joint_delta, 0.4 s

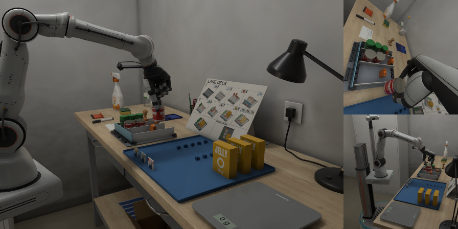R joints 20 8 97 17 58 -93, 648 -113 177, 11 -18 -98, 79 62 -2, 31, tips 21 30 176, 22 101 178, 9 64 89, -14 60 80, -31 59 72. Torso joints 475. Base. Camera -159 -1023 423, 68 70 -23, 71 -70 -2

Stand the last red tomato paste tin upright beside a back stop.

R391535465470434639485t501518497i502483496m500500500r500500500l501499500 B500500500
